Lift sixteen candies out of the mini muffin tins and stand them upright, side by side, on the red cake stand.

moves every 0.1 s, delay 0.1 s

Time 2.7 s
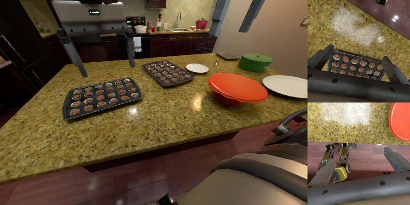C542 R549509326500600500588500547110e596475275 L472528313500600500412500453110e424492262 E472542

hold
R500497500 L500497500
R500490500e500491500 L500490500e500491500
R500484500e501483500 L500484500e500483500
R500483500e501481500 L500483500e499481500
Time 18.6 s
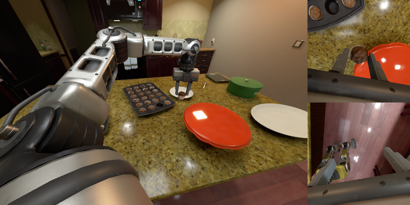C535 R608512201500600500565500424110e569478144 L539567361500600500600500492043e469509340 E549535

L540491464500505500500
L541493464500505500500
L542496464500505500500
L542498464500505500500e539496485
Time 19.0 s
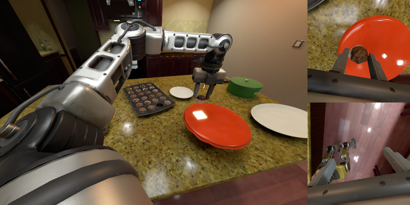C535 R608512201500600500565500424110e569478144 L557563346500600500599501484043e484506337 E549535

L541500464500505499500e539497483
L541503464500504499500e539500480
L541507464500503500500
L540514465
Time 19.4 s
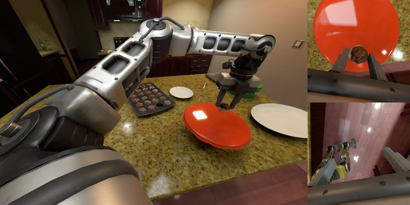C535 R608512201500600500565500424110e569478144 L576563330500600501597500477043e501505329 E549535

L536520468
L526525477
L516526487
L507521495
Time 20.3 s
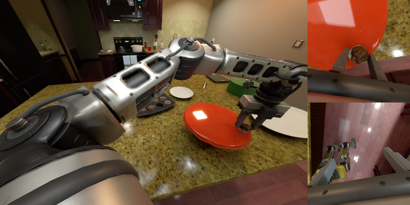C535 R608512201500600500565500424110e569478144 L591577317500600501597500477043e519514318 E549535

L500501500500500500507
hold
hold
hold
L499495501
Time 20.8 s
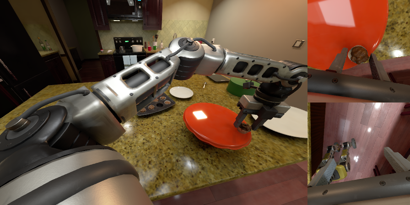C535 R608512201500600500565500424110e569478144 L591578317500600501597501477050e519514318 E549535

L497487503
L490481509
L481479518
L472482527
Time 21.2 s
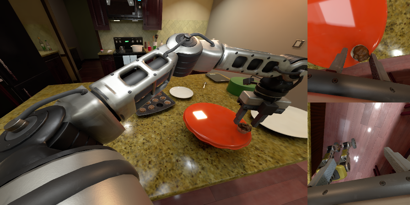C535 R608512201500600500565500424110e569478144 L589573318500600501597500477050e517511320 E549535

L466487532
L463492535
L463496536
L463498536
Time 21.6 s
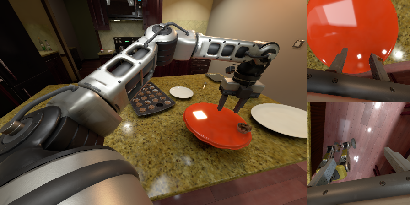C535 R608512201500600500565500424110e569478144 L575567332500600501597500477050e503507329 E549535

L463501536e465499515
L462502536e466500513
L462504536e467502511
L463506536
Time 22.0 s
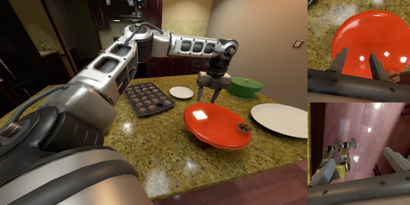C535 R608512201500600500565500424110e569478144 L558567348500600501597500477050e487507337 E549535

L464507536
L463509536
L463511535
L464513535
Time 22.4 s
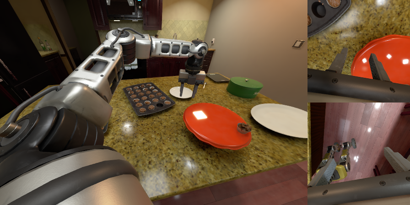C535 R608512201500600500565500424110e569478144 L542570364500600500597500477050e473510340 E549535

L465515535500500500500
L465518534
L465519533
L465520533
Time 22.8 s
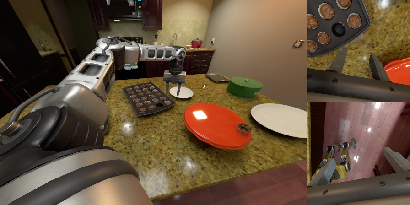C535 R608512201500600500565500424110e569478144 L526577379500600500597500476050e464516342 E549535

L466522533
L468523531
L472523528
L478521522
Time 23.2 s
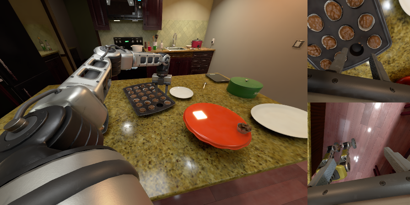C535 R608512201500600500565500424110e569478144 L511586393500600500597500477050e460522343 E549535

L485519514
L493513507
L498505502
hold
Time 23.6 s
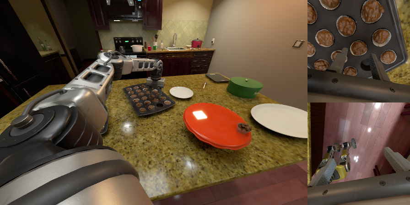C535 R608512201500600500565500424110e569478144 L504595400500600500597500477050e461526343 E549535

L500500500
hold
L500507500e503498500
L500519500e506505502
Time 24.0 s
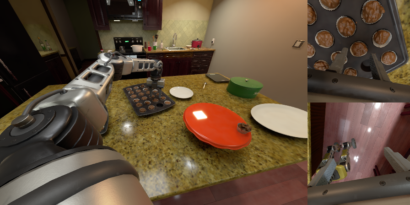C535 R608512201500600500565500424110e569478144 L504595400500600500597500477050e461526343 E549535

L500521500
L500514500
L501505500500500500497
L500502500
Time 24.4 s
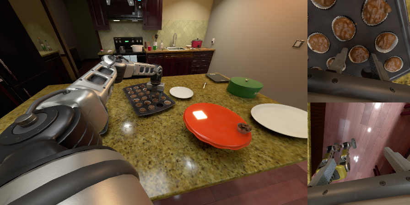C535 R608512201500600500565500424110e569478144 L504602400500600500597500477050e462529344 E549535

L500501500500500500497
hold
L499501500500500500497
hold
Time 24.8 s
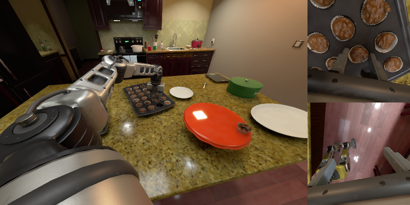C535 R608512201500600500565500424110e569478144 L504602400500600500597500477043e462529344 E549535

hold
L500501500500500500497
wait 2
L500494500
L500485500
L502473499
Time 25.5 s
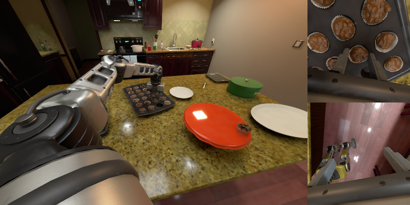C535 R608512201500600500565500424110e569478144 L504601400500600500597500476042e462528344 E549535

L506465495
L517464486
L528467478
L535471473
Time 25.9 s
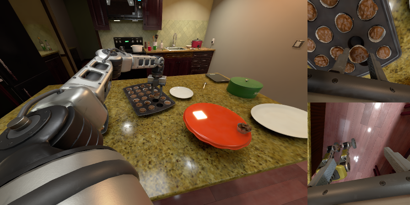C535 R608512201500600500565500424110e569478144 L507588397500600500597500477042e460523343 E549535

L537474471
L538476470e517484498
L538478470e520484497
L538480469
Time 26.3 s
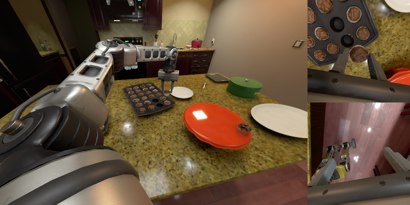C535 R608512201500600500565500424110e569478144 L523576385500600501597500476042e465516342 E549535

L539482469
L540484468
L540486468
L541488468
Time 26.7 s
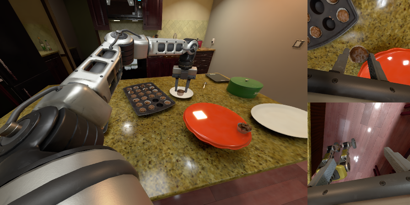C535 R608512201500600500565500424110e569478144 L540567371500600500597500477042e475511340 E549535

L541491467
L541494467
L541496467e536495486
L541497467e537495483
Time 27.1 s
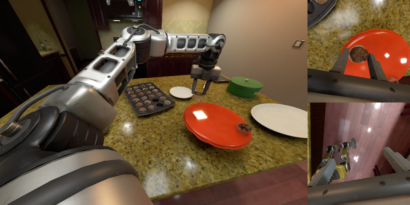C535 R608512201500600500565500424110e569478144 L561563355500600500597500476042e493507334 E549535

L541499467
L541503467
L541507468
L539514469
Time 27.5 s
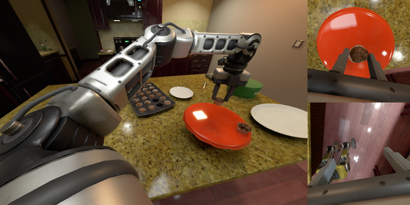C535 R608512201500600500565500424110e569478144 L577563342500600500597500477042e506508328 E549535

L536521471
L526525480
L515526489
L507520496
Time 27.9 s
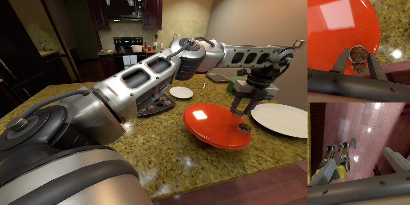C535 R608512201500600500565500424110e569478144 L592572330500600500597500476042e521515317 E549535

L502512498
L500506500
hold
L500501501
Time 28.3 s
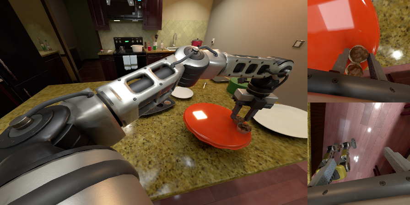C535 R608512201500600500565500424110e569478144 L594578328500600500597500477043e522518316 E549535

hold
L500501501500500500507
hold
hold
hold
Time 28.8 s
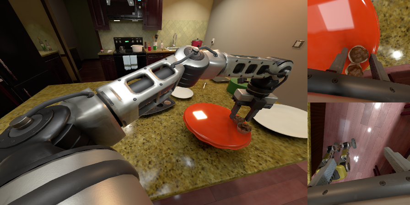C535 R608512201500600500565500424110e569478144 L594578329500600500597500477049e522519316 E549535

L500498500
L498491502
L495483505
L487479514
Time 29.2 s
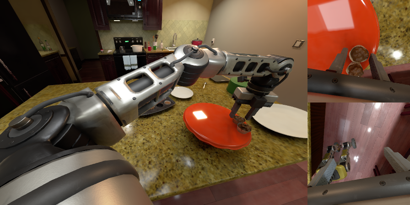C535 R608512201500600500565500424110e569478144 L593575329500600500597500477049e522518317 E549535

L478479522
L470483531500503500500
L466490536502505500500
L464495538503507500500
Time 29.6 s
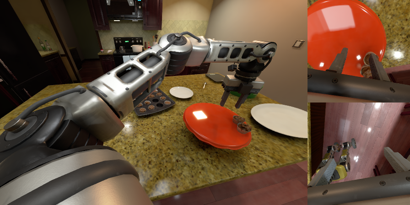C535 R608512201500600500565500424110e569478144 L582567340500600501596500474049e513512324 E549535

L464498539503508499500
L464501539503509499500
L464503539503510499500e466496515
L465505539504511498500e467499514
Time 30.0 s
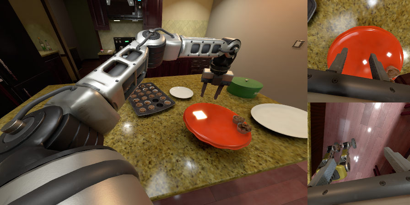C535 R608512201500600500565500424110e569478144 L566567357502600506592500462049e498510333 E549535

L466506538504511498500
L466509538504511498500
L466512538504511498500
L466514537504511498500
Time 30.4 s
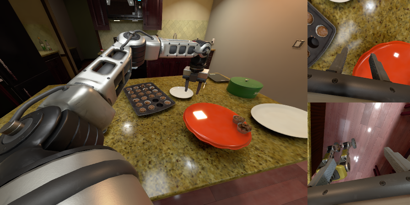C535 R608512201500600500565500424110e569478144 L551570374507599511584500446049e483511339 E549535

L467515537504511498500
L467518536503510498500
L468521535503509497500
L468522534503509497500
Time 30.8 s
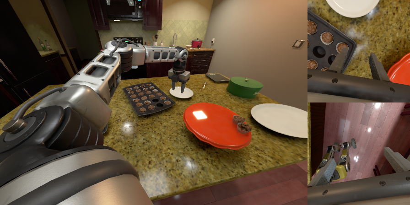C535 R608512201500600500565500424110e569478144 L536577391513598514575500434049e471517342 E549535

L469523533503508498500
L471524530502506499500
L475523526501505499500
L483521518
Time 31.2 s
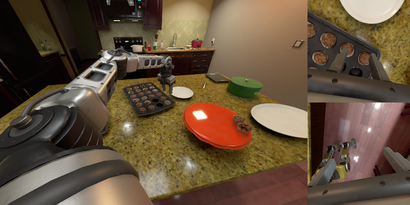C535 R608512201500600500565500424110e569478144 L523588404517597516567500426049e465524343 E549535

L490517510
L496509505
hold
hold
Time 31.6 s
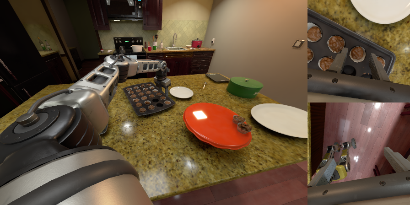C535 R608512201500600500565500424110e569478144 L519594409518597516566500425049e465529344 E549535

hold
L500513500
L500524499
L501520499
L501509500500500499497
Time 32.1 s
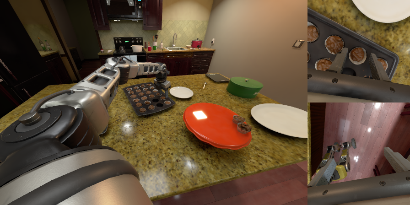C535 R608512201500600500565500424110e569478144 L519600408518597516566500425049e466532344 E549535

L500503500501500499496
hold
L500501500500500501497
hold
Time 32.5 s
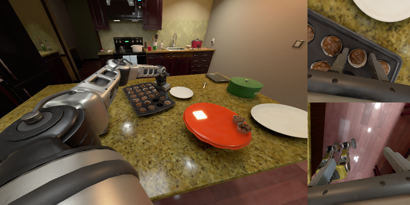C535 R608512201500600500565500424110e569478144 L519601409519597517566500425045e466532344 E549535

L500501500500500500497
hold
hold
hold
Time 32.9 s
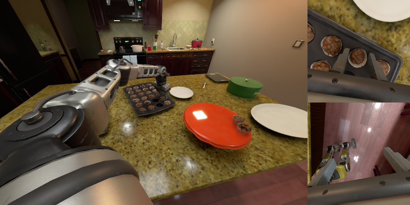C535 R608512201500600500565500424110e569478144 L519601408518597516566500425043e466532344 E549535

L500494500e500494499
L500485500e499489500
L502472499
L506465495
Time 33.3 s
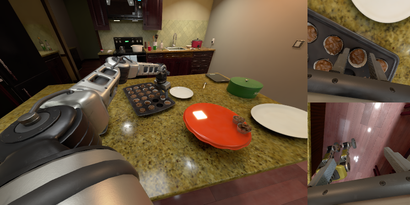C535 R608512201500600500565500424110e569478144 L519597408518597516566500425043e466530344 E549535

L516464486500498500500
L527466477500495500500
L534470472500493500500
L536473470500492500500
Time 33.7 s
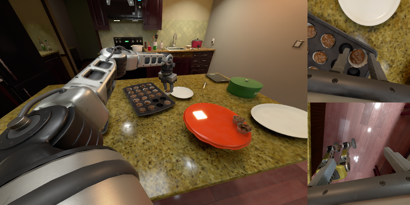C535 R608512201500600500565500424110e569478144 L528582401518597517570500428043e465522343 E549535

L536476469499491500500
L536478469499489500500
L537480468500488500500
L538481468500488500500e528483492
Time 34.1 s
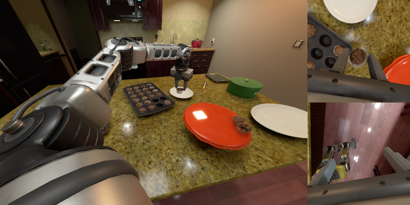C535 R608512201500600500565500424110e569478144 L544571387515597520580500440043e472516342 E549535

L538483468500488500500
L539485468500488500500
L539489467499488500500
L539491466499488500500
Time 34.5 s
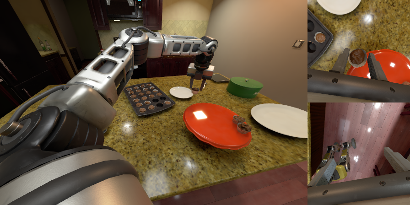C535 R608512201500600500565500424110e569478144 L561564373511597522589500455043e485509338 E549535

L540494465500489500500
L540497465500490499500
L540501466500491499500
L539506467500493500500
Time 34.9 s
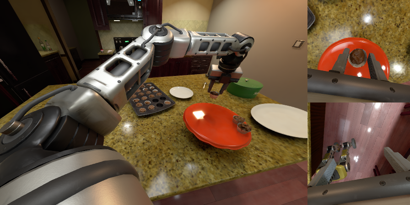C535 R608512201500600500565500424110e569478144 L579562358507597523596500471043e502508330 E549535

L538514468500496500500
L535522471
L525526479
L514527488
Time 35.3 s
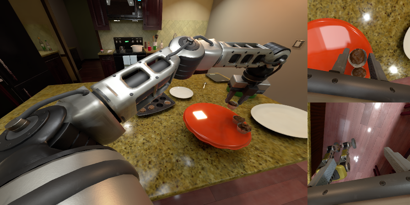C535 R608512201500600500565500424110e569478144 L595569344506597523597500476043e519513318 E549535

L505521496
L501513500
L500505500
hold
